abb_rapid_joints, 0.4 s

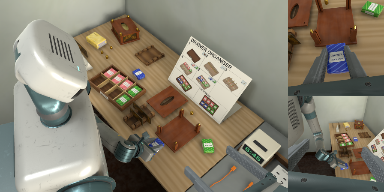R joints 38 45 -7 128 -51 84 -22, 387 -154 581, -22 91 -34, 97 19 -14, 128. L joints -5 26 -58 125 -38 -96 82, 383 187 84, 66 32 -68, 44 -90 0, 40. Torso joints 937. Base. Camera 134 -376 1205, 20 60 -78, 95 -31 0
T_ROB_R: MoveAbsJ [38.1,45.2,-6.6,128.0,-51.2,83.7,-21.7], vmax, fine, tool0;
T_ROB_R: g_MoveTo 128.0;
T_ROB_L: MoveAbsJ [-5.2,25.8,-57.7,125.0,-38.2,-95.6,81.7], vmax, fine, tool0;
T_ROB_L: g_MoveTo 39.9;
Set_torso [936.8];
Set_base [0.0,0.0,0.0];

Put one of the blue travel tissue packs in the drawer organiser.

T_ROB_R: MoveAbsJ [38.1,45.2,-6.6,128.0,-51.2,83.7,-21.8], vmax, fine, tool0;
T_ROB_L: MoveAbsJ [1.4,28.7,-50.1,135.1,-27.0,-103.6,72.7], vmax, fine, tool0;
T_ROB_L: g_MoveTo 35.8;
Set_base [0.0,0.2,0.0];
